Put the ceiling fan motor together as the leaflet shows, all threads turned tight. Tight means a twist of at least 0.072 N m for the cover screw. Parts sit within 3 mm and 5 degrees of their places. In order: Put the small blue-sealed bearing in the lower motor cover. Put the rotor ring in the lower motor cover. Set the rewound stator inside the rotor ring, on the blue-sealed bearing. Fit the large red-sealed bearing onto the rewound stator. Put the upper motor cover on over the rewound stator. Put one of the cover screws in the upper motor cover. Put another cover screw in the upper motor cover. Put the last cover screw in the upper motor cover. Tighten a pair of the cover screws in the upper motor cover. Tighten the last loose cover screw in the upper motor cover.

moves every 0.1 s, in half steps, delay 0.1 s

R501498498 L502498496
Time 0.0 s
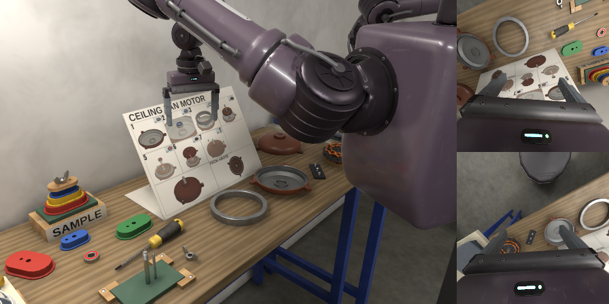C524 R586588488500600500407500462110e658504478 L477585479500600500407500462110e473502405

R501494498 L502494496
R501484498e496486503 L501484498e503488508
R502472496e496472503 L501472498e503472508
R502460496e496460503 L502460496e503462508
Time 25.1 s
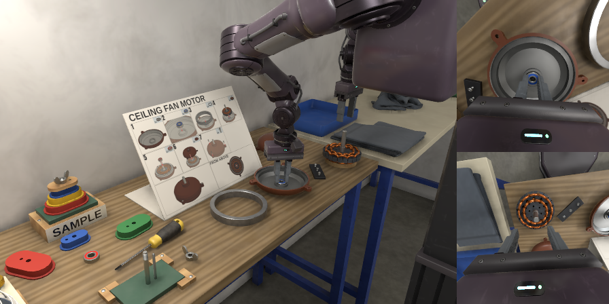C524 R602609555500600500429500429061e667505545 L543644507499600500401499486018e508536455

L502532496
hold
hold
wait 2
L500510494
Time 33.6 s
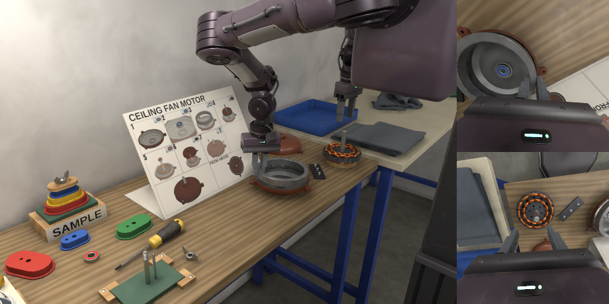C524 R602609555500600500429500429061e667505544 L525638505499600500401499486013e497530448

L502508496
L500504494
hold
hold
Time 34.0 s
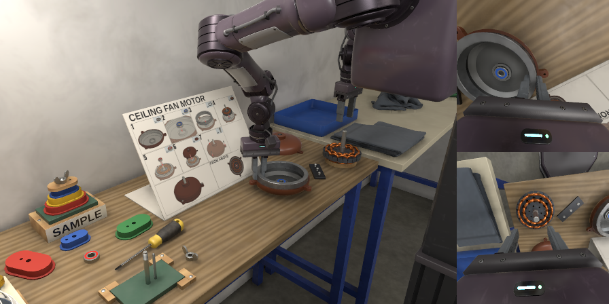C524 R602609555500600500429500429061e667505544 L525640505499600500401499485013e497531448

hold
hold
L503496497
L503500497501500499521
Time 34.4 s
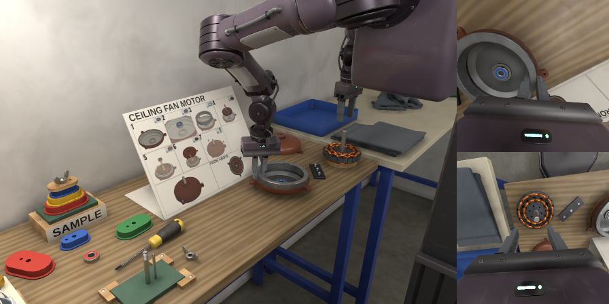C524 R602609555500600500429500429061e667505545 L525640505499600500401499485013e497531448

hold
hold
hold
L500500497
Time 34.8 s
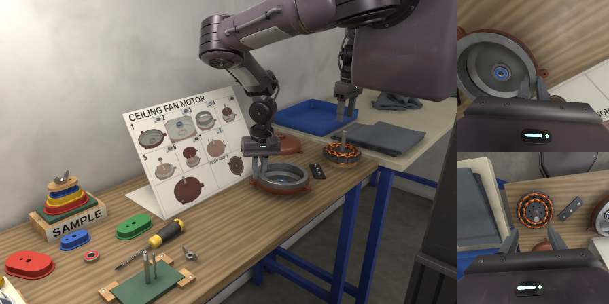C524 R602609555500600500429500429061e667505544 L526640505499600500401499486022e497531449

hold
R499498496500498500492 L496496496
R499498493500490500500 L497480497
R501498486500478500476 L499458496
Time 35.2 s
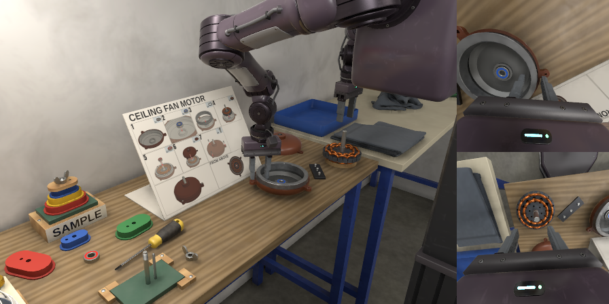C524 R602609555500600500430500428061e667505545 L525639505500600500401500485034e496530448

R503506479500462500500 L487430485
R503516476500454500475 L472414471e458448470
R501520483501468499500e491510505 L448428453e449450452
R501520492501488499500 L427452436499500499500e449460436
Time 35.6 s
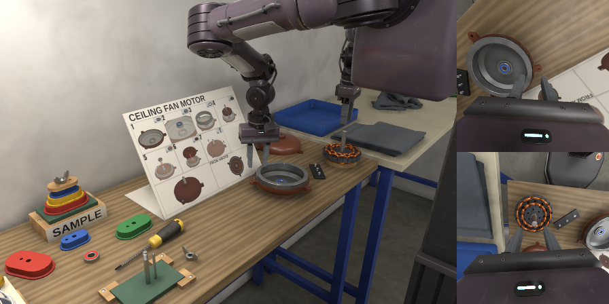C524 R602611552500600499450499414037e667505545 L522626502499600501401500485034e490523444

L418466428
R499500499 L418470428
L419472427
L419472427
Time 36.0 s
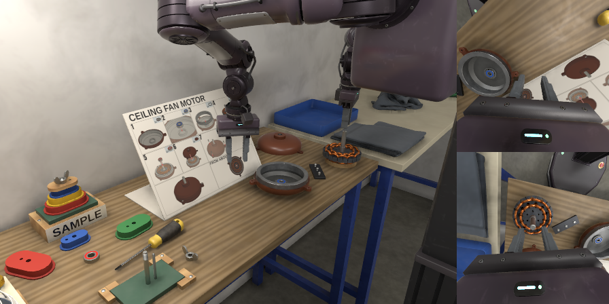C524 R602614551501600500454500411036e666507545 L503617486500600500401500485034e477514421

L418472426e479472419
L418476428e486474424
L429498438e493486437
L444522448
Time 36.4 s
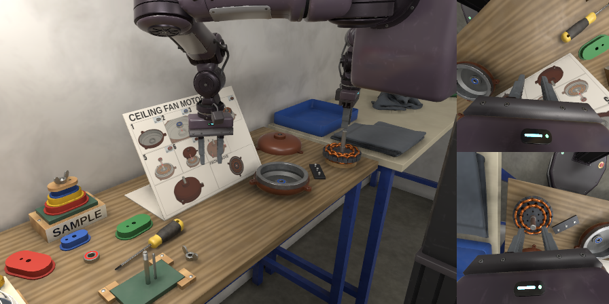C524 R602614551500600500454500411036e666507545 L485611471500600500401500485034e474509404

L466530471
L488528489
L500516497
L501504499
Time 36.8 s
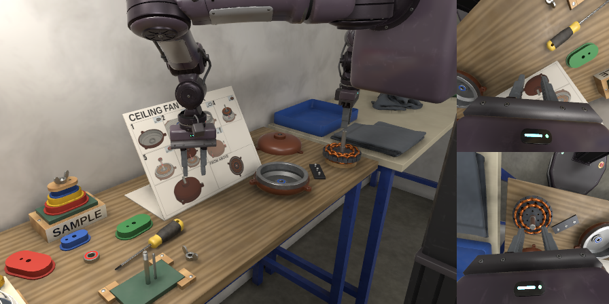C524 R602614551500600500454500411036e666507545 L479618465501600500401500485034e474511402

hold
hold
hold
hold
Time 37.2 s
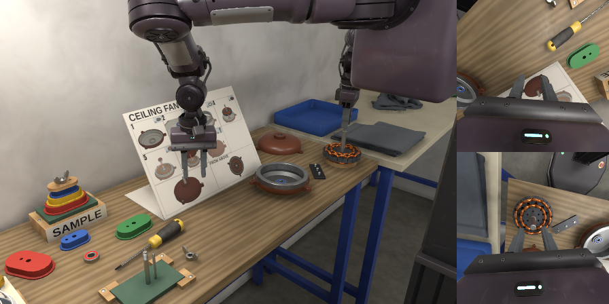C524 R602614551500600500454500411036e666507545 L479618466500600500401500485034e474511402

R501500499
hold
R503500497
hold
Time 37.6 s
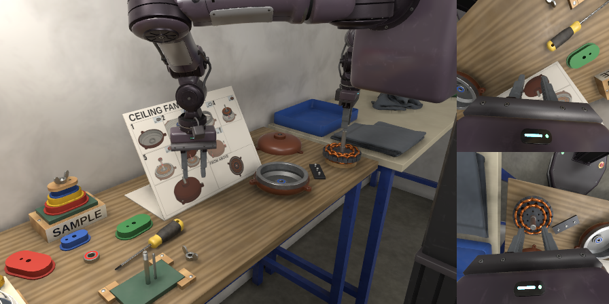C524 R602614551500600500454500411036e666507545 L479618466500600500401500485034e474511402

hold
hold
R502516496501498501500
R503536497
R503550497
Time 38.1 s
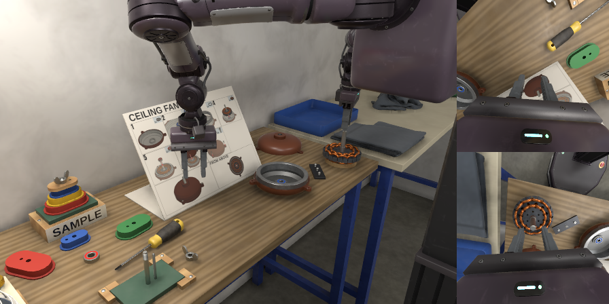C524 R603617551500600500455500411036e665508545 L479618466500600500401500485034e474511402

R501554499
R500548497
R500536497
R500518497
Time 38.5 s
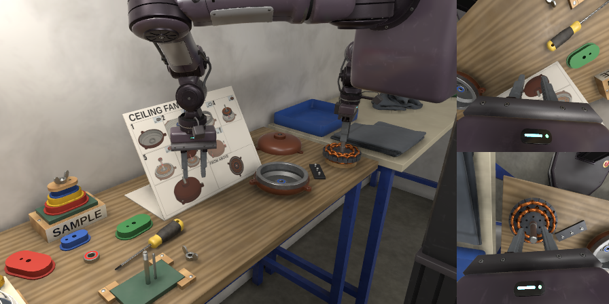C524 R603628551500600500455500411036e660511548 L479618466500600500401500485034e474511402

hold
R500498497
R500498497500500500464
hold
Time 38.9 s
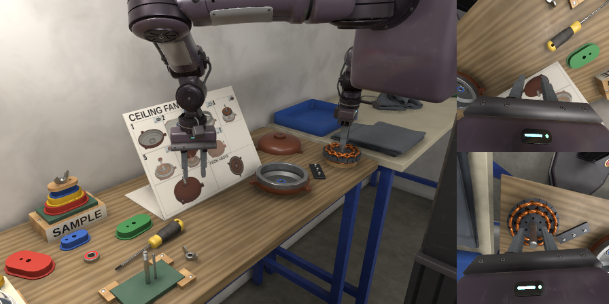C524 R603630551500600500455500411036e660511548 L479618466500600500401500485034e474511401

hold
hold
hold
hold
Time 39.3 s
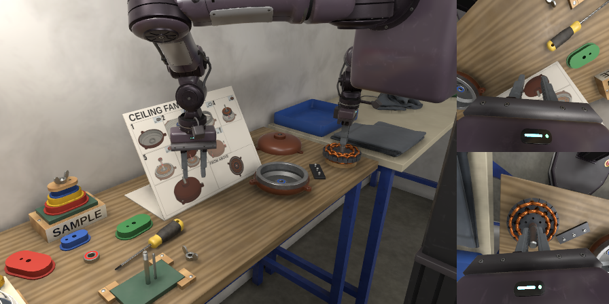C524 R603630551500600500455500411014e660511548 L479618466500600500401500485034e474511402

R501498499
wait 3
R501478499
R499454496
R481420487501498501500
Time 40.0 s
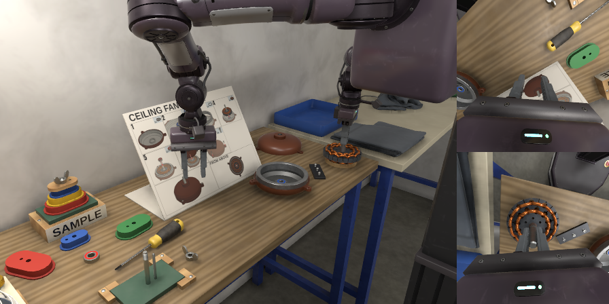C524 R603628551501600500455500411014e662510547 L479618466500600500401500485034e474511401

R465392472501496501500
R436410452500494503500
R415450437500490503500e429490531
R404476428501488501500e400496538
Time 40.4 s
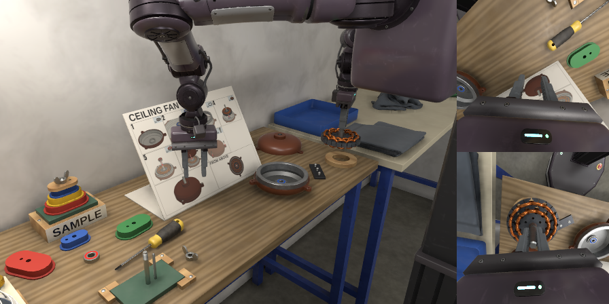C524 R594612544500600500458500409014e656508550 L479618466500600500401500485034e474511401

R401482430501488501500e386500531
R405484429499488501500e383502521
R410482428500490500500
R411480427501490501500
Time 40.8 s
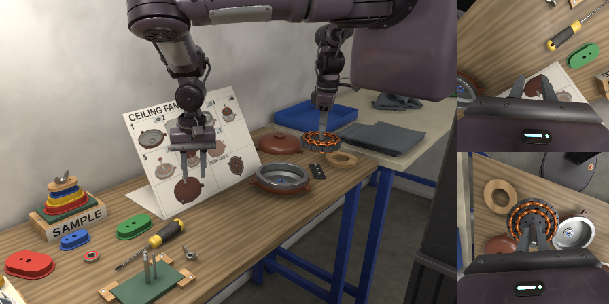C524 R573611529500600500466500406014e630509555 L479618466500600500401500485034e474511401

R409482428500488503500
R408484429500488503500
R411490432500490500500e387506472
R428510446500492500500e404512467
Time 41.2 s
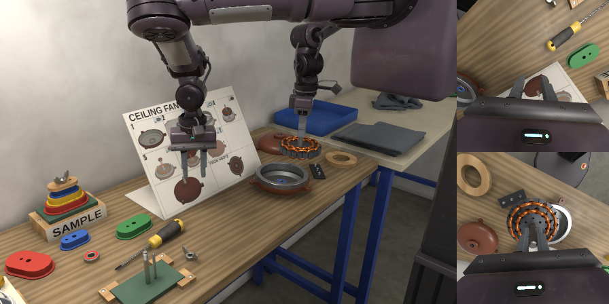C524 R553610514500600500474500403014e605512551 L479618466500600500401500485034e474511401

R451530460500494503500e437526471
R480534480e467526481
R499524496e485516489
R508508503e492506494
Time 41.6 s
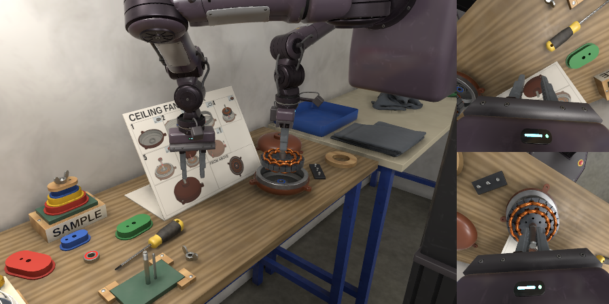C524 R542618506500600500477500403014e597517547 L478618465500600500401500485034e474511401

Re495502497
hold
hold
hold
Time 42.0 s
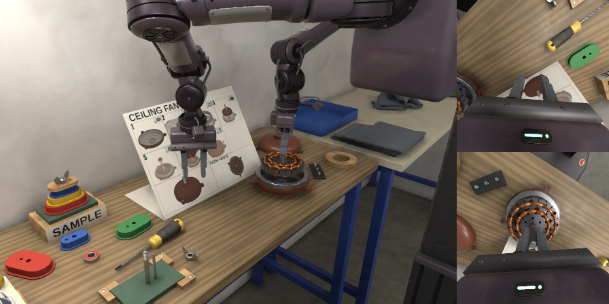C524 R543619507500600500477500403014e597517546 L479618466500600500401500485034e474511401

R503490500500500500500
hold
hold
hold
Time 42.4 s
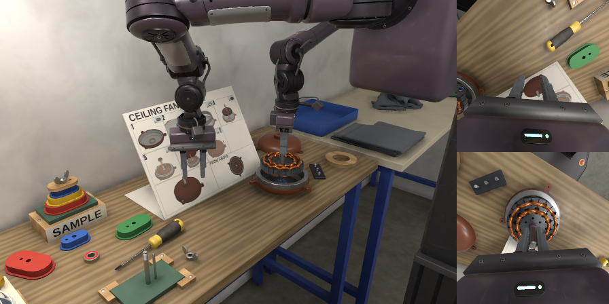C524 R543619507500600500477500403014e596517546 L479618466500600500401500485034e474511401

hold
hold
R504498499
R508508501
R508514501
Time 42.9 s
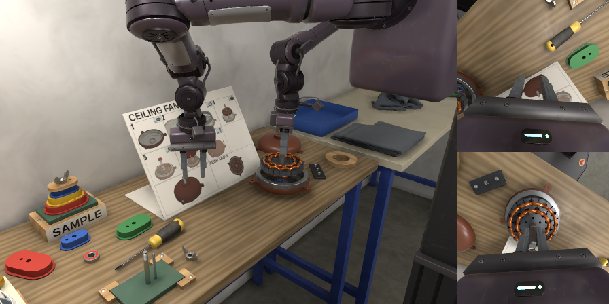C524 R543621507500600500477500403014e597518546 L479618465500600500401500485034e474511401

R504514502
R501516499
R503516497
R504512499
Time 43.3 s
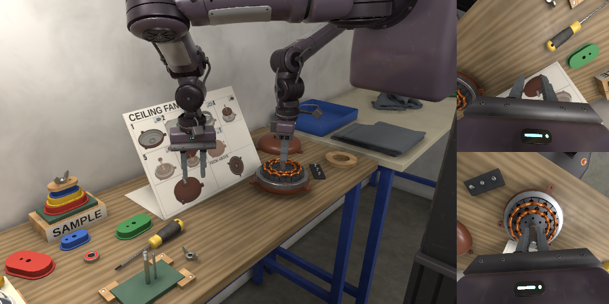C524 R544627507500600500477500403014e596522545 L479618466500600500401500485034e474511401

R503508500
R504502499
hold
hold
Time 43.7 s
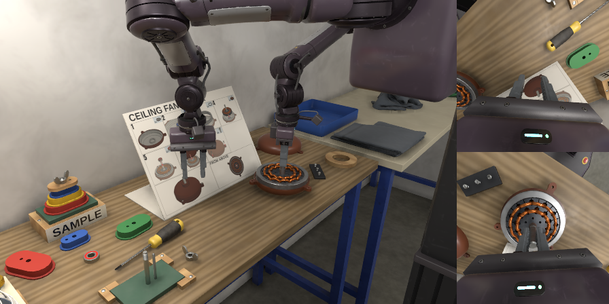C524 R544630507500600500477500403014e596523545 L479618465500600500401500485034e474511401

hold
R504490499
R504498499500500500522
hold
hold
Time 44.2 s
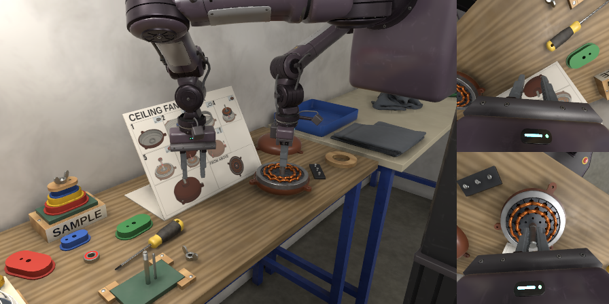C524 R544630507500600500477500403014e596523545 L479618465500600500401500485034e474511401

hold
hold
hold
R503496500 L503494500
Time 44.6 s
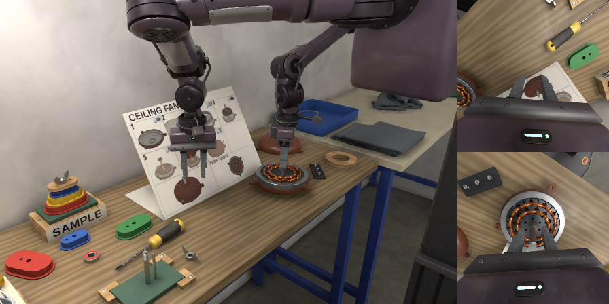C524 R544629507500600500477500403036e596523545 L479618465500600500401500485034e474511402

R503476500 L500474497
R503450500e502470509 L491456490501500501503
R504416502e506452513 L461462465
R505396512e515442516 L430484439500500500505
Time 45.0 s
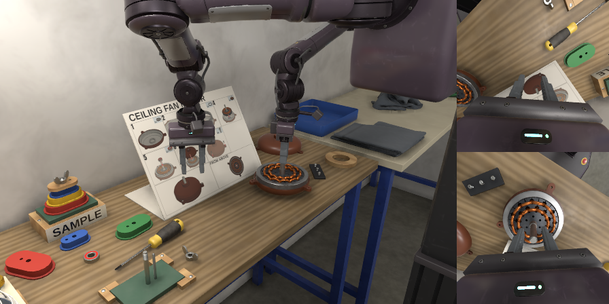C524 R544624507500600500477500403036e597520546 L477613465500600500401500485034e474509399

R508414549 L414508427
R513446587 L408526426500500500503
R519476612 L409536428
R519496622 L411536429499500501503e504506486
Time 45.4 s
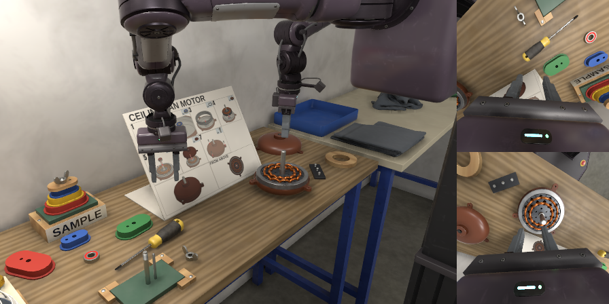C524 R545606520500600500477500403036e609508552 L457616448500600501401500485042e475508386

R519506622 L412534428e502508496
R520506619 L411534427e501510504
R520504619 L411536424
R518502620 L412536428501500501504
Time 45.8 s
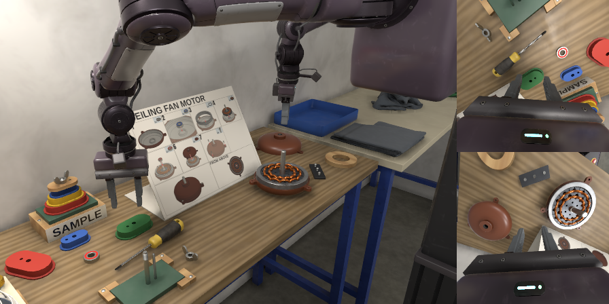C524 R549607544500600499477499403036e616507554 L440623434500600500401500485045e476510385

R518504620e497494500 L431552441
R520508616 L450564459
R518524605 L474556480
R515540583 L495538494
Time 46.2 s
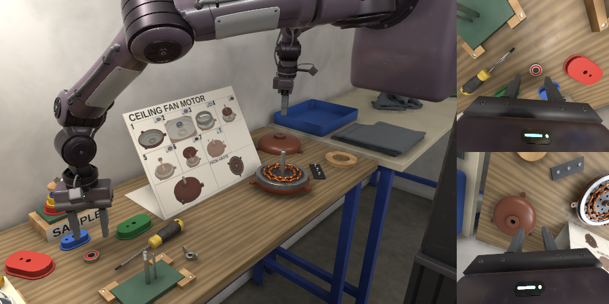C524 R552609573500600500477500403036e616507554 L422636420501600501401501485049e476520393

R510542547 L504518499
R506534516
R506518500 L503496497
R504504496
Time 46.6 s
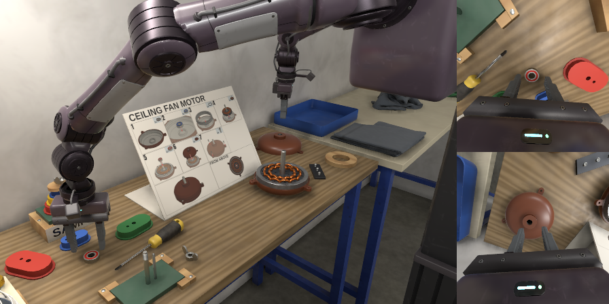C524 R554618582500600499477499403036e613511553 L422640421500600501401500485049e476522394

hold
hold
hold
hold
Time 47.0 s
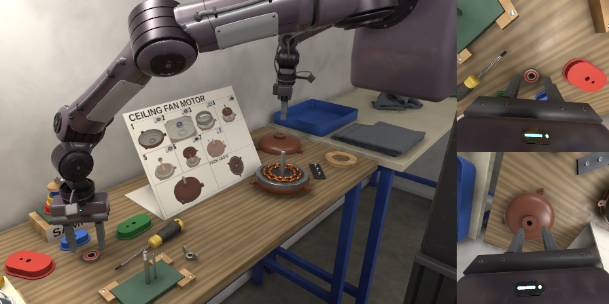C524 R554618582500600500477500403036e613511553 L422640421500600501401500485049e476522395

L506496500
R504498499 L508496501
R506498500
hold
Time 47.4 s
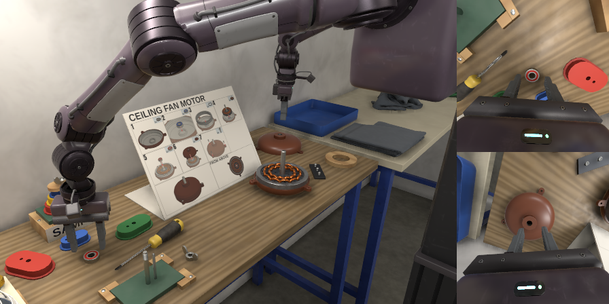C524 R554618582500600500477500403036e613511553 L423640421500600501401500485049e476522394

hold
hold
L504512502
L504526502
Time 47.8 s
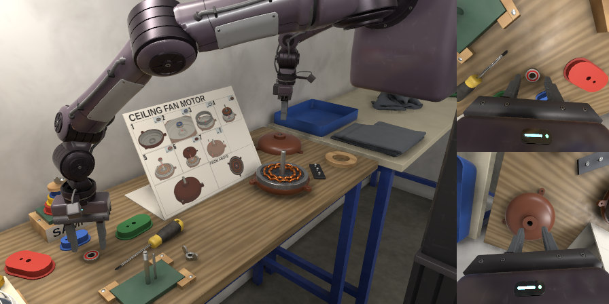C524 R554618582500600500477500403036e613511553 L422640421500600501401500485049e476522394

L504530502
L503524503
L504514502
hold
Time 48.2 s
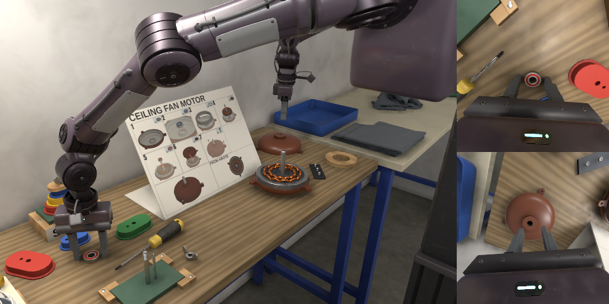C524 R554618582500600500477500403036e613511553 L423647421500600500401500485049e477527398

hold
L504496499500500500460
L504496499500500500460
L504496499500500500460
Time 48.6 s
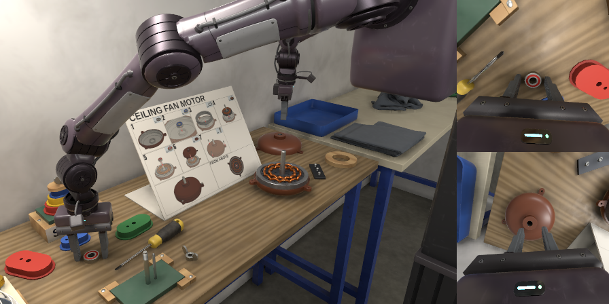C524 R554618582500600500477500403036e613511553 L423647421500600501401500485042e477528399

L504496499499500501460
L503498500500500500490
L503498500500500500490
L504496499500502500490
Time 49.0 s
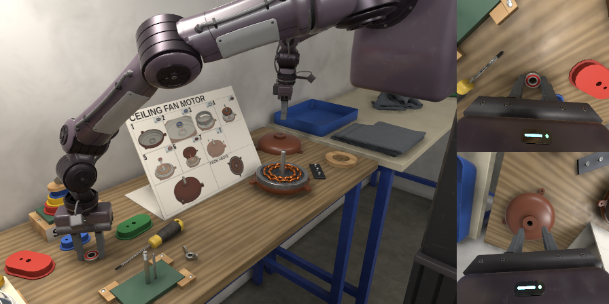C524 R554618582500600500477500403036e613511553 L423647422500600500401500485033e477528399

hold
hold
hold
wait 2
L504474499
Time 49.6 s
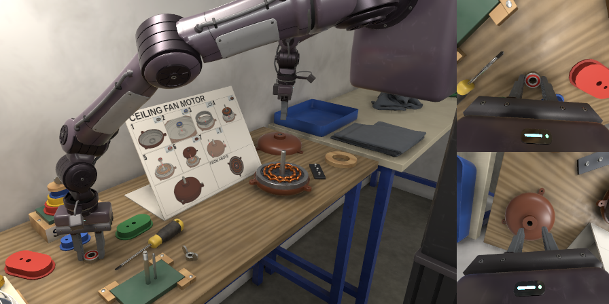C524 R554618582500600500477500403036e613511553 L423647421500600500401500486033e477528399

L507448502
L525424513500498500500
L549414529e491434454
L575430549
